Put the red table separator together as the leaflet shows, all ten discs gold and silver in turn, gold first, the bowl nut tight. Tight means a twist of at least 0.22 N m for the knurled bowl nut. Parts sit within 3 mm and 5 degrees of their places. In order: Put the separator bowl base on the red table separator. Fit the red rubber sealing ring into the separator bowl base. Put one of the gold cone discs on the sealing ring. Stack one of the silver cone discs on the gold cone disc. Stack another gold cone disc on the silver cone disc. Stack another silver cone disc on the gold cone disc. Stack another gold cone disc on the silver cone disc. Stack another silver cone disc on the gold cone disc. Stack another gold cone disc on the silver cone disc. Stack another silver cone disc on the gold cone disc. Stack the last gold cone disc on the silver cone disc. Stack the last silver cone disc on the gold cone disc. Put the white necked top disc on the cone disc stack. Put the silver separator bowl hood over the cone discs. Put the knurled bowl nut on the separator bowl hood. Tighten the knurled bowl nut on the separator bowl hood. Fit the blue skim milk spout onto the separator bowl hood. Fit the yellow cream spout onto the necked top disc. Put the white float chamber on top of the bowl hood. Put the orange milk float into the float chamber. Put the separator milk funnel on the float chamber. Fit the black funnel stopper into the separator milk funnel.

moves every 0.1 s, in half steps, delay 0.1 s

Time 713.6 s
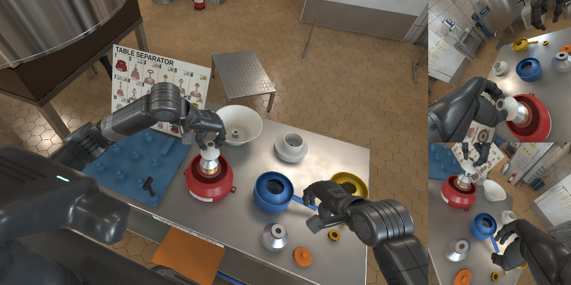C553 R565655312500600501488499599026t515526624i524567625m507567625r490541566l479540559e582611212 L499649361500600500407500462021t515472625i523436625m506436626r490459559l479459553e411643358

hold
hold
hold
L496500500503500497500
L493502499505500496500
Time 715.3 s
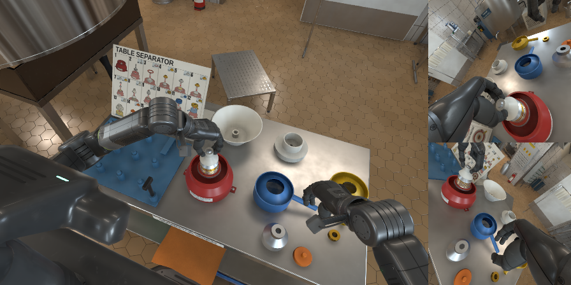C553 R565655312500600501488499599026t515526624i524567625m507567625r490541566l479540559e582611212 L498659361503600503407504462021t515472625i523436625m506436626r490459559l479459553e406649356

L497514499
hold
hold
R486514497t500497500i500503500m500503500 Lt501494499
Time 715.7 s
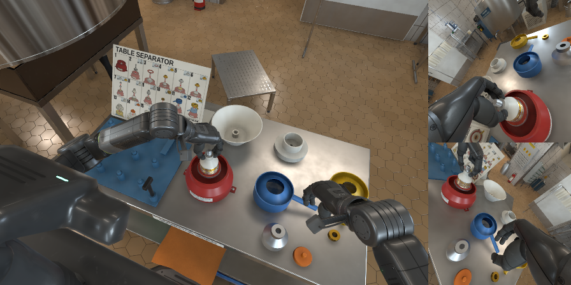C553 R565655312500600501488499599026t515526624i524567625m507567625r490541566l479540559e582611212 L498662361503600503407504462021t515472625i523436625m506436626r490459559l479459553e404651355

R474532496t500491500i500509500m500509500 Lt500498500i500501500m500501500
R462554492t500487500i500512500m500513500 Lt500501500i500499500m500499500
R453568492 L498496501t500501500i500498500m500498500
R449572491 L498478501t500502500i500498500m500498500
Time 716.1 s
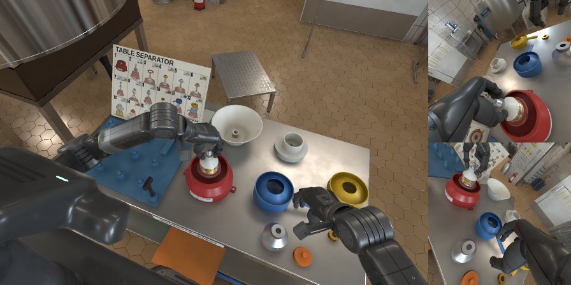C553 R560663311500600500488500599046t515516624i524578625m507578625r490541566l479540559e582612212 L498662361503600503407504462023t515474625i523435626m506435626r490459559l479459553e404651355

R451568492500498500500 L494454501t500502500i500497500m500498500
R462552492 L479436502t500505500i500495500m500493500r500500501l500500501
R472534495 L459436506t500508500i500492500m500490500r500500502l500502503e479462518
R484516498 L429458513t500506499m500493499r500500503l500501504
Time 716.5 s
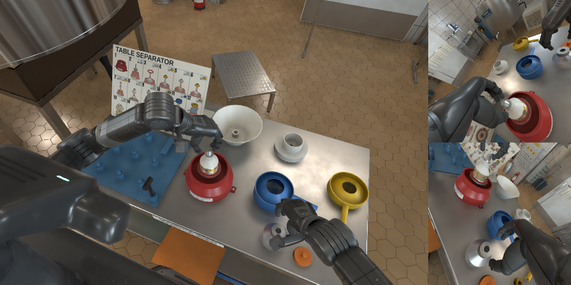C553 R552676310500600500487500599052t515513624i524580625m507581625r490541566l479540559e583613214 L496654361503600503407504462029t515476625i523431626m506432626r490459559l478459554e405647357

L406486518i500496500r500499503l501501504
L396502520498500501500t500501500r500500502
L395506519r500500502
L397506518499502503500l500500501
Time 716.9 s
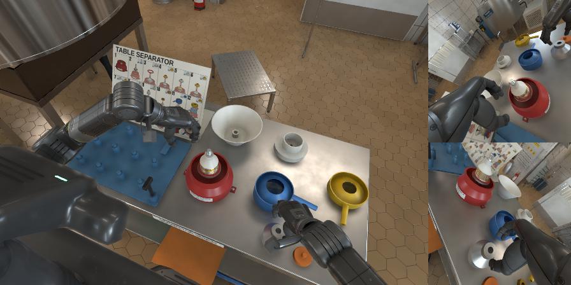C553 R550678310500600500487500599052t515513624i524580625m507581625r490541566l479540559e583613215 L476649365503600503408504462042t515482624i523425626m506425625r490459564l479461558e389645357

L398506520r500500502
L398508520r500501501
L396508520496500502500r500501501
L396506520
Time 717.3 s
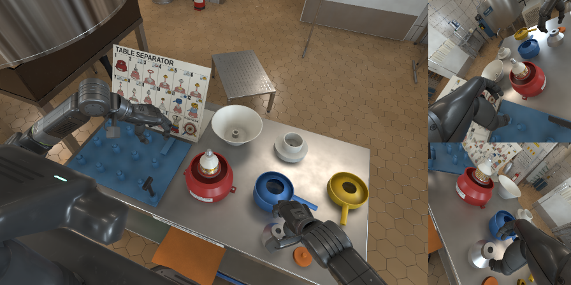C553 R550678310500600500487500599052t515513624i524580625m507581625r490541566l479540559e583613215 L454651370502600503407503463042t515482625i523425626m506425625r490459565l478461559e368644350

L396508520499500503500
L398508520499500503500
L399508519
L402506520
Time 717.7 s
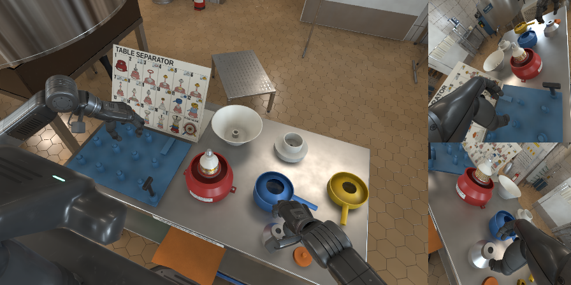C553 R550678310500600500487500599052t515513624i524580625m507581625r490541566l479540559e583613215 L432653374501600501407501463042t515482625i523425626m506425625r490460566l478461559e347638338

L408506518499500503500
L430504514
L453504511
L476502506
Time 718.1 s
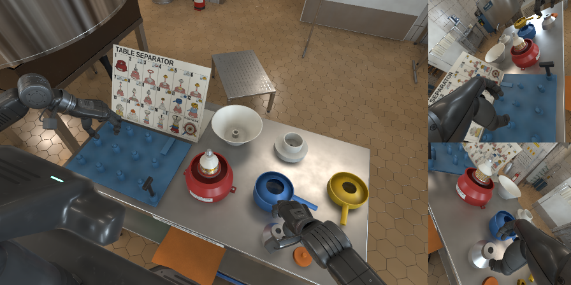C553 R549678310500600500487500599052t515513624i524580625m507581625r490541566l479540559e583613215 L415654377500600501407500463042t515482625i523425626m506425625r490460566l478461559e333625325

hold
hold
hold
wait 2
R503500501 L503500501
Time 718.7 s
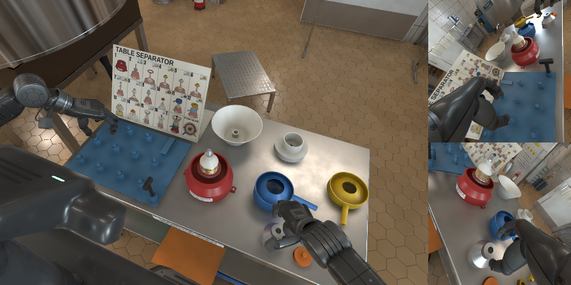C553 R550678310500600500487500599052t515513624i524580625m507581625r490541566l479540559e583613215 L413654378500600501407500463042t515482625i523425626m506425625r490460566l478461559e331621323

hold
L502500499
hold
hold
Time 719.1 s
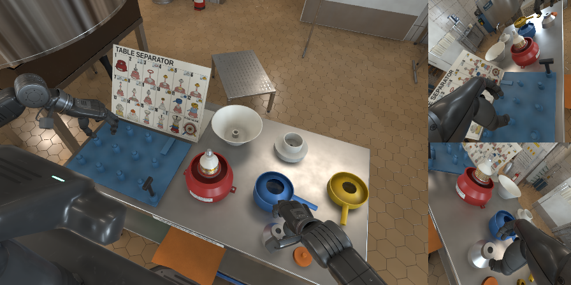C553 R550678310500600500487500599052t515513624i524580625m507581625r490541566l479540559e583613215 L413655378500600501407500463042t515482625i523425626m506425625r490460566l478461559e331621323

R494516496
R491534493
R491542495498500501500
R497536499
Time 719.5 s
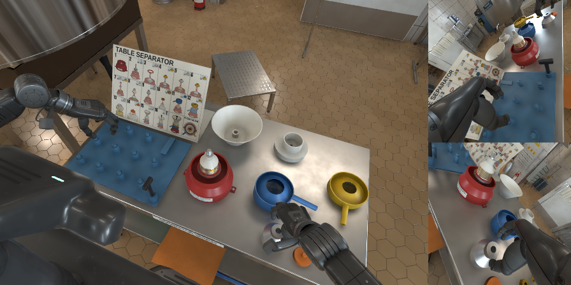C553 R549680309500600500487500599052t515513624i524580625m507581625r490541566l479540559e583614216 L413655378500600501407500463042t515482625i523425626m506425625r490460566l478461559e331621323

R500522500
hold
hold
hold
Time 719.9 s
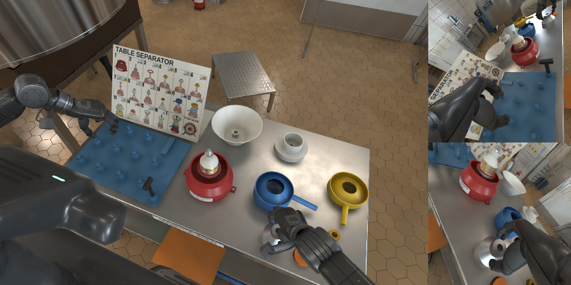C553 R548687309500600499487500599052t515513624i524580625m507581625r490541566l479540559e584614218 L413655378500600501407500463042t515482625i523425626m506425625r490460566l478461559e331621323

Rt500507500i500495500m500495500
Rt500513500i500489500m500489500
Rt500513500i500488500m500488500
Rt500503500i500496500m500496500
Rt501503499i500502500m500500499
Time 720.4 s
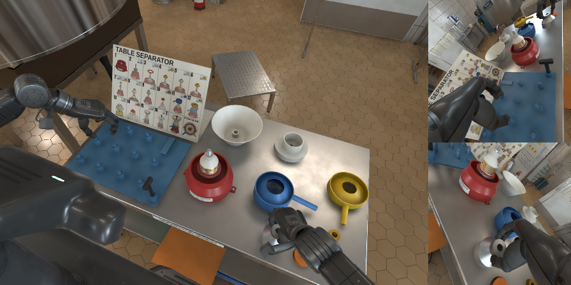C553 R548687309500600500487500599035t515522625i524571625m507573625r490541566l479540559e584614217 L413655378500600501407500463042t515482625i523425626m506425625r490460566l478461559e331621323

Rt501509497i499500499m499498498r500500497l500500498
Rt501513497i499496499m499495498l501500497
Rr500500497
Rt500511498i499493499m500492498r500500497l501501498
